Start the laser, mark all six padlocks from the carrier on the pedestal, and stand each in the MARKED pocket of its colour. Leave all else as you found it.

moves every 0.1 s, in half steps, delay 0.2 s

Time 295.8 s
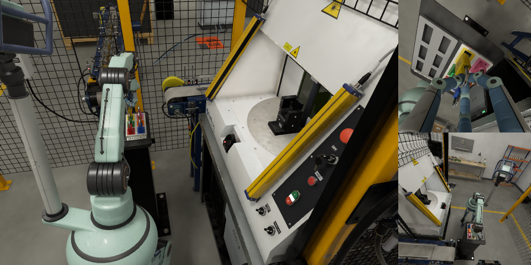C540 R414706553496598481597509523001t500495646i508506645m491506645e423629479

hold
hold
R500504500
R502508499
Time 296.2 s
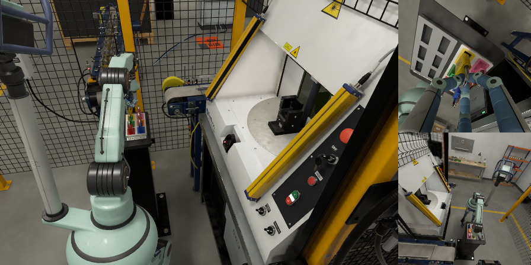C540 R414706553496598481597509523001t500495646i508506645m491506645e423629479

R502508499
R501508497
R501508497
R500508500
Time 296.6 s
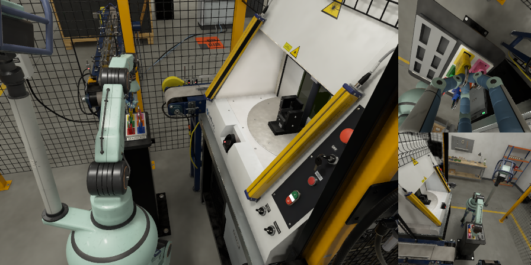C540 R414708552496598481597509523001t500495646i508506645m491506645e423629479

R500506500
R501506502
R506502503
R509502504502500499500
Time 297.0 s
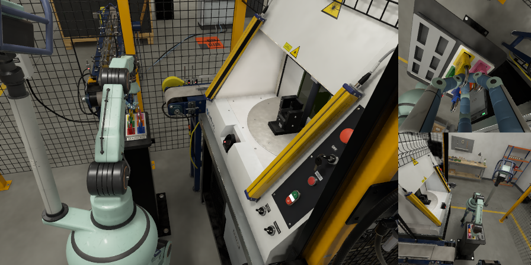C540 R414710552496598481597509523001t500495646i508506645m491506645e423629480

R501504502508500489500
R491506496514500479500
R484506491520502474500
R484506491522502473500
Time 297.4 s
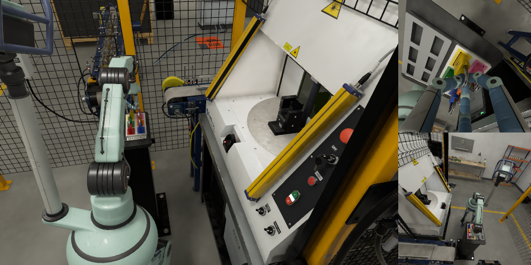C540 R414711553504599487597499523001t500495646i508506645m491506645e421626478

R484506491521500471500
R484506491520500474500
R488504495512500485500
hold
